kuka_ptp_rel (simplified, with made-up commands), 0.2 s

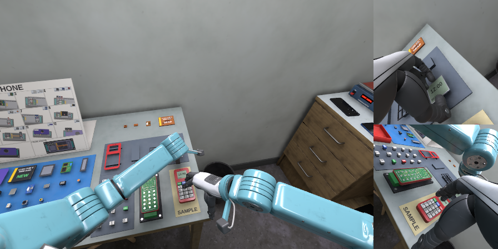R joints 51 25 -83 109 38 -51 33, 348 51 908, -11 14 -98, 57 82 6, 96, tips 15 -12 123, 21 106 124, 4 106 125. L joints 29 11 -35 78 -10 -73 62, 539 185 827, 1 1 -100, -89 -45 -2, 18, tips 17 -23 106, 17 -70 107, 6 -43 72. Torso joints 396. Base. Camera 119 22 1455, 68 19 -71, 27 -96 0

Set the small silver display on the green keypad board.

L: PTP_REL {A1 0.00, A2 0.19, A3 0.15, A4 0.81, A5 0.21, A6 -0.66, A7 -0.31}
L: GRIP(3.4)
L: SET_thumb({thumb_x -0.1, thumb_y -2.0, thumb_z -0.1})
L: SET_index({index_x -0.3, index_y 1.3, index_z 0.0})
L: SET_middle({middle_x 0.0, middle_y -0.1, middle_z -2.8})
